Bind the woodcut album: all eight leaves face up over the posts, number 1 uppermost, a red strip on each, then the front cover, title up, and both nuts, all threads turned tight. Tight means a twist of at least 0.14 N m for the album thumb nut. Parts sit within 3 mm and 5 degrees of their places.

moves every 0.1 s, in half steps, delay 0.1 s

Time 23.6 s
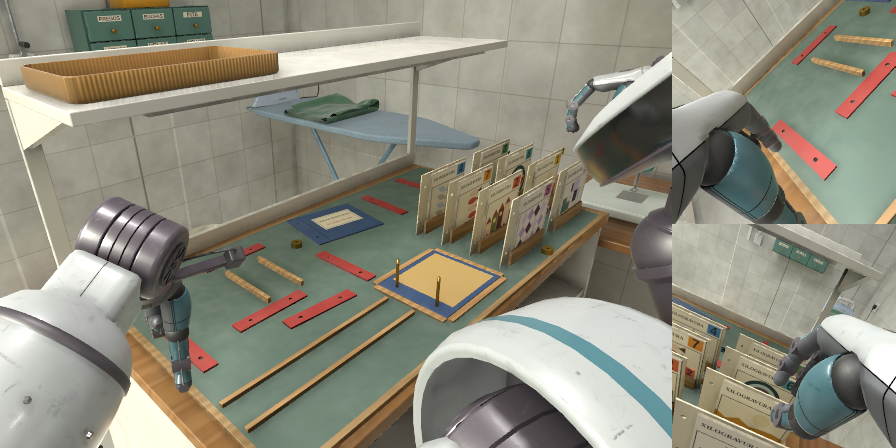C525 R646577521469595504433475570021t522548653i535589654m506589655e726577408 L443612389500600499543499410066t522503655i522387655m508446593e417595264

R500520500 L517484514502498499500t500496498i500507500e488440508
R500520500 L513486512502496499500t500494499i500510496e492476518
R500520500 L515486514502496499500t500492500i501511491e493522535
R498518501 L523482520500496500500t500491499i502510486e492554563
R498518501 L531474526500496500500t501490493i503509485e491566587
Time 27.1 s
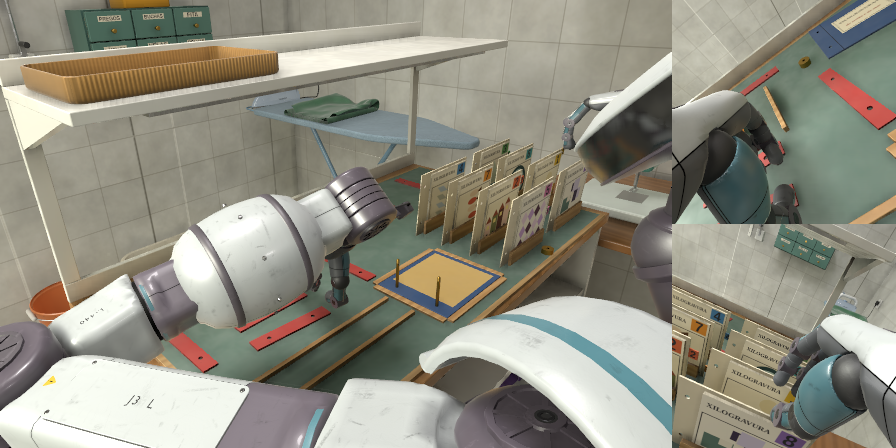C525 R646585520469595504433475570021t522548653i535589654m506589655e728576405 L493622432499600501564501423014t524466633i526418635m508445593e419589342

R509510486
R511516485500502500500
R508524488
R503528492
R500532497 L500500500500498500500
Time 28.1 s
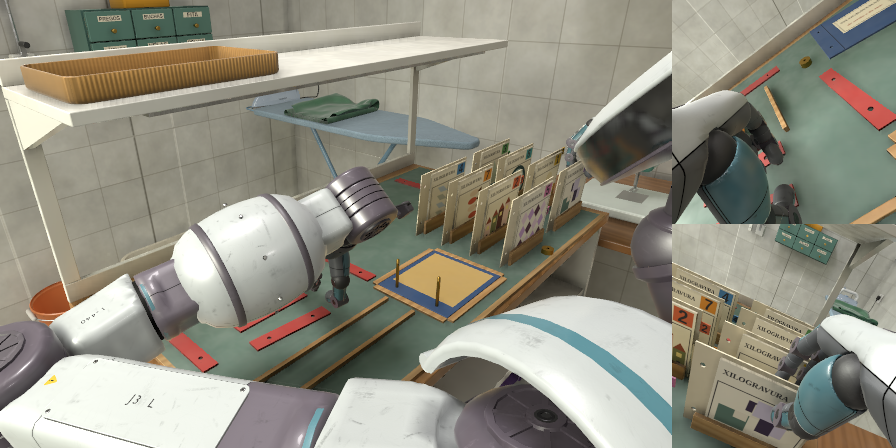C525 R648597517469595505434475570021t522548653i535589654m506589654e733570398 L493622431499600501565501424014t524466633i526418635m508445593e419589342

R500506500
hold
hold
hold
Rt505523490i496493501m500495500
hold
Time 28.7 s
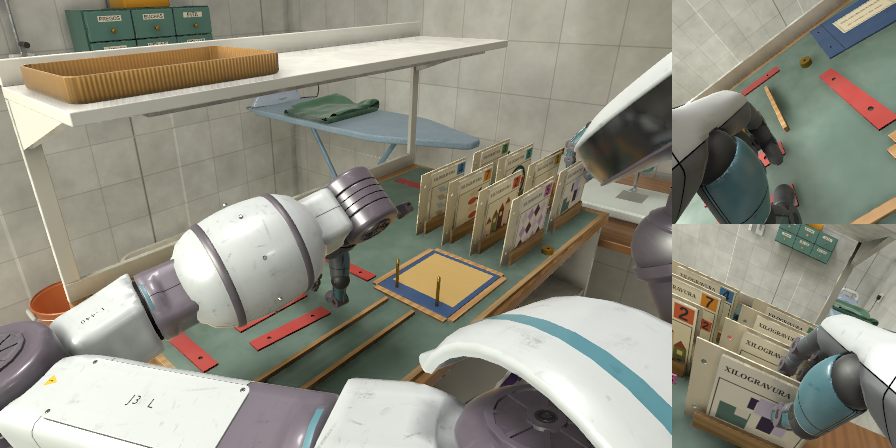C525 R648598517469595505434475570020t522548653i535589654m506589655e733570398 L493622431499600501565501424014t524466633i526418635m508445593e419589342

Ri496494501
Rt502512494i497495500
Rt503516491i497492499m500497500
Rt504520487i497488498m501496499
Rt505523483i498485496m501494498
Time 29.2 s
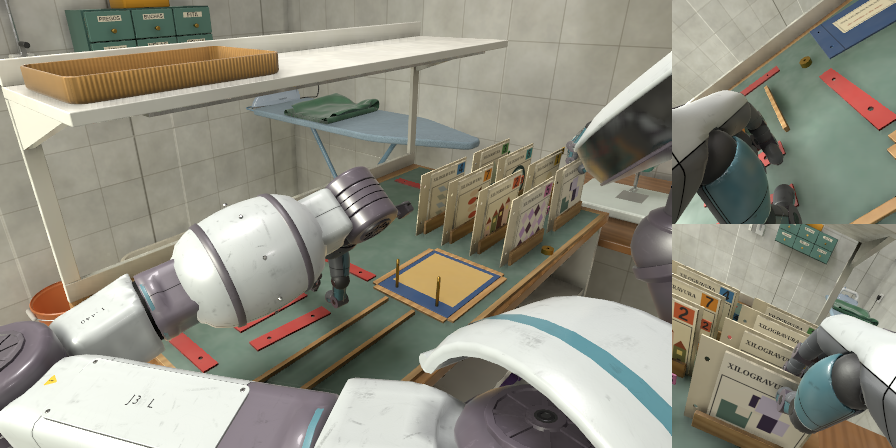C525 R648598517469595505434475570000t525567645i529586656m506586655e733570398 L493622431499600501565501424014t524466633i526418635m508445593e419589342

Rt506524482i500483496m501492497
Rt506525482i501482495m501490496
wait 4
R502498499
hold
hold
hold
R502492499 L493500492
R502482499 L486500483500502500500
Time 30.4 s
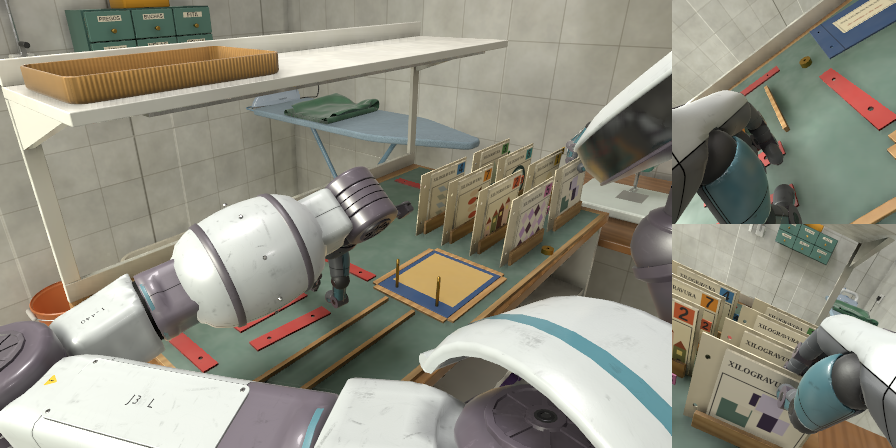C525 R648598517469595505434474570000t526569644i529586656m507586655e733570398 L493622431499600501565501424014t524466633i526418635m508445593e419589342

R502466499 L472500468e481490451
R503450500497500497500 L462500456500504500500e478486432
R508438506491500492500 L457498450e476488420
R512432511485500486500t500502499i501494499m499497500 L458498452500502500500e480490422
R512434514479500482500t499501501i502489498m498497501e440546590 L467500465498502501500e486492441
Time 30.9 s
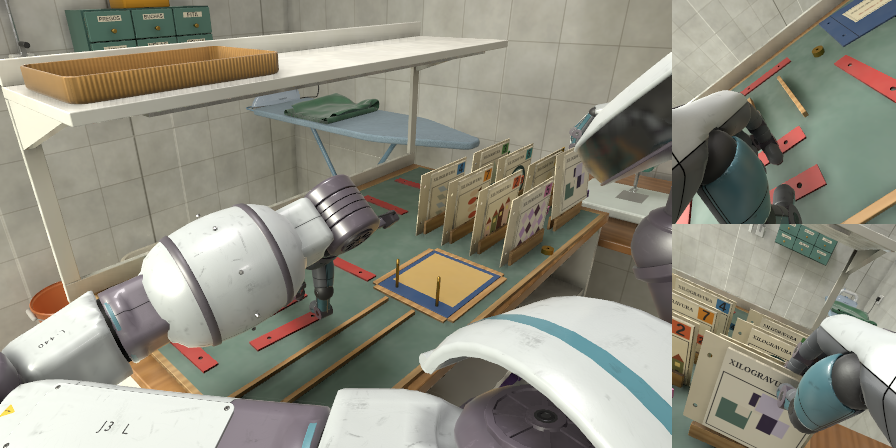C525 R650586517472596501433479571000t527569644i529587656m507584654e728576406 L484622421499600501563502422014t524466633i526418635m508445593e413586324

R508436512473498476500t498502501i502485497m497497501e425530606 L480500480e492494464
R494440502471498473500t498506499i502483495m498495499e413512608 L492502491
R475446490471498473500t498508498i500482495m499494498 L497502497
R454454474472498474500t498512495i499482495m501494496
R436462463473498473500
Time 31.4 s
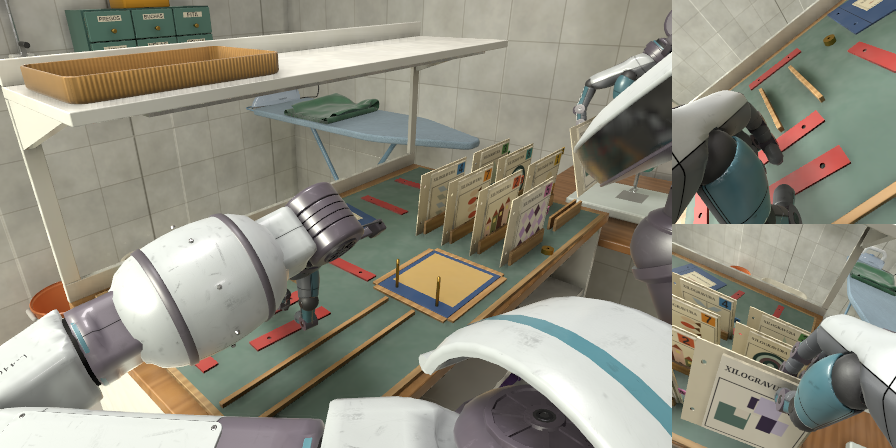C525 R649571517491597478431510572000t525565648i532584655m504585656e709578429 L480622418498600500562501422014t524466633i526418635m508445593e412585320

R419472454475498474500e440472553
R407480446476498476500e455458537
R405486440477498477500e466444527
R408490437477500480500e472446519
R411496435479500482500e475444517
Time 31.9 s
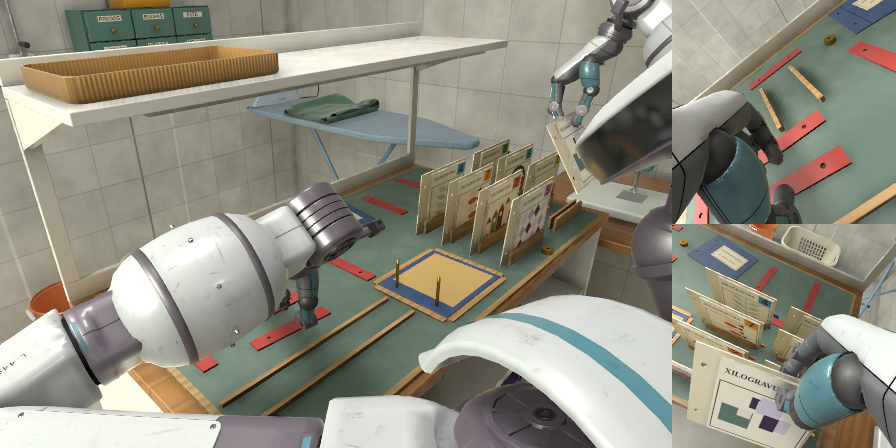C525 R628565502513590457435540565000t525565648i531584655m504585655e697567439 L480622417498600500562501422014t524466633i526418635m508445593e412586320

R412500433481498485500e476444513 Le499498498
R413506430481500485500e475446511 Le499496496
R414504429483500486500e474440510 Le500492497
R416512428483500486500e473444508
R414512429483500486500e464452513
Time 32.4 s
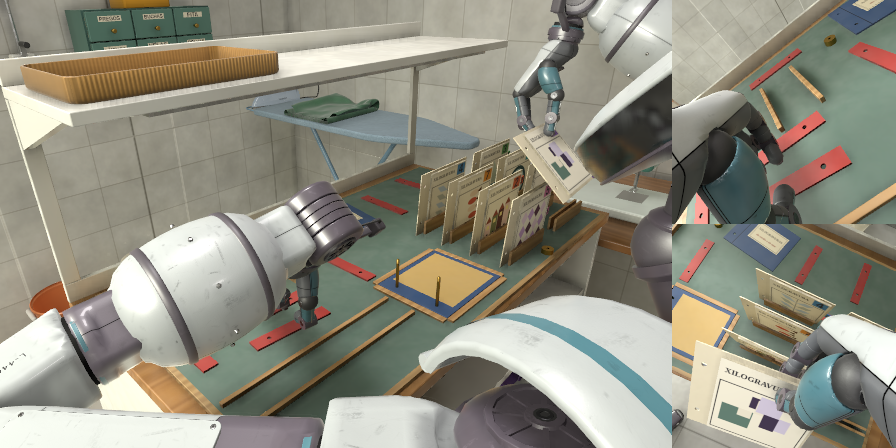C525 R606565483526578443443560556000t525565648i531584655m504585655e690552442 L480622417498600500562501422014t524466633i526418635m508445593e412585320

R413514430481500487500e450466522
R414518429480500486500e446482526
R416520428481500485500e443472523
R420524427481500485500e442472522
R426536427481500485500e443488523
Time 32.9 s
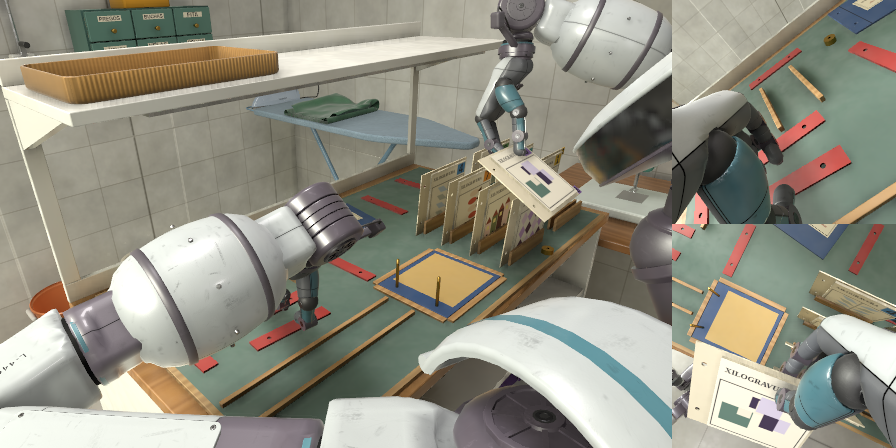C525 R584569464537563432453576545000t525565648i531584655m504585655e676544448 L480622418498600500562501422014t524466633i526418635m508445593e412585320

R431550433478500484500e441508527
R438566445478500484500e441516527
R446580460480500483500
R450586480483500486500e443518523
R450588501484500488500e436512521
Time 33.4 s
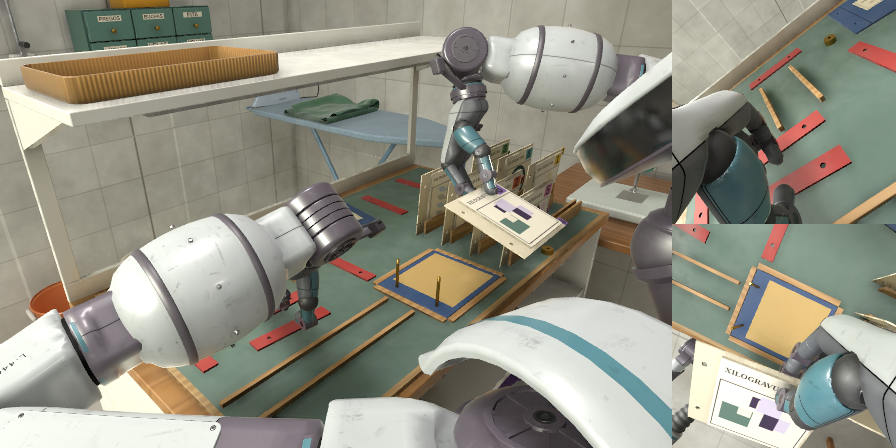C525 R568584449546543422466589530000t525565648i531584655m504585655e660548455 L480622417498600500562501422014t524466633i526418635m508445593e412585320

R447578525485500489500e425518523
R443568544487500488500e412524524
R442550556489500491500e405500516
R448538553492500491500e411496511
R460518540496500495500e436498506
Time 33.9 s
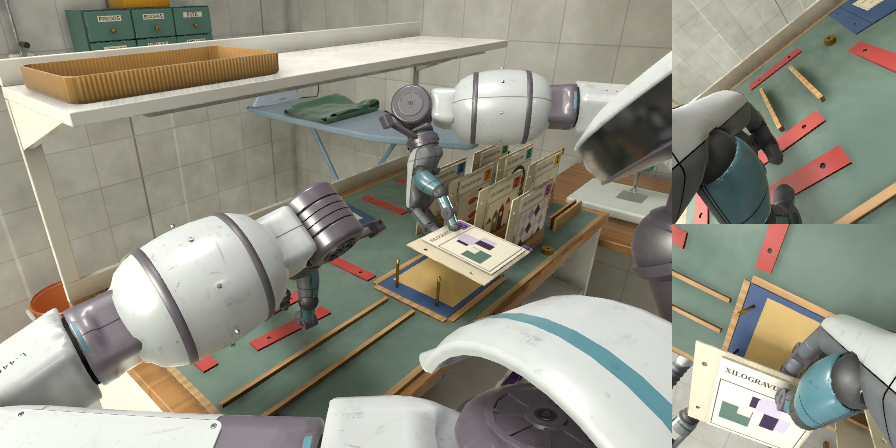C525 R555600457550529418475595518000t525565648i531584655m504586655e642550459 L480622417498600500562501422014t524466633i526418635m508445593e412585320

R477510525497500497500
R492506512
hold
hold
hold
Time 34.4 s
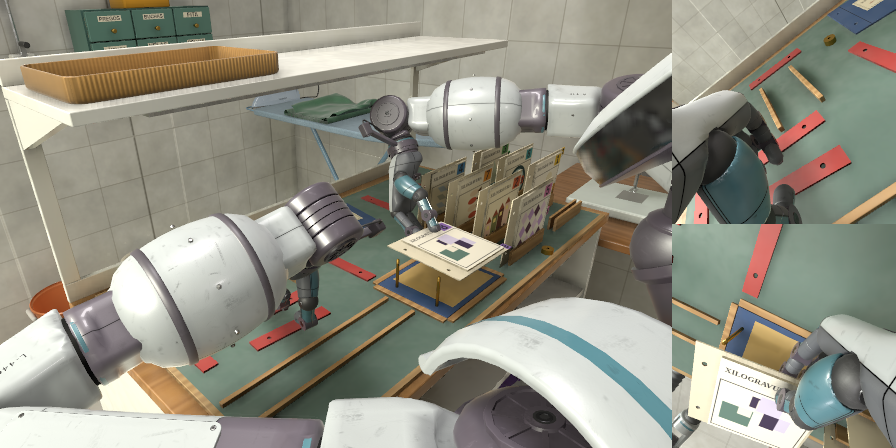C525 R550603463550525417478596516000t525565648i531584655m504586655e632551460 L480622417498600500562501422014t524466633i526418635m508445593e412585320

L498504501
L498510501
L498518501
L498524501
L498526501
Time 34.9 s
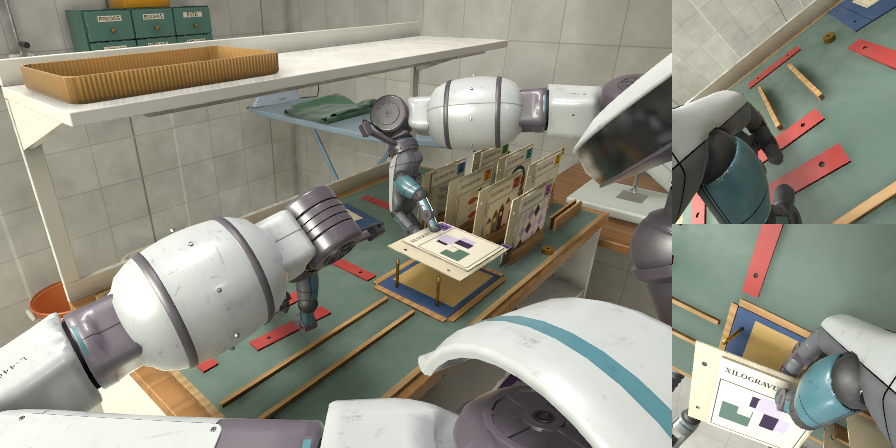C525 R550603463550525417478596516000t525565648i531584655m504586655e632551460 L480624418498600500562501422014t524466633i526418635m508445593e412586319

L500522500
L500514500
L500508500
hold
hold
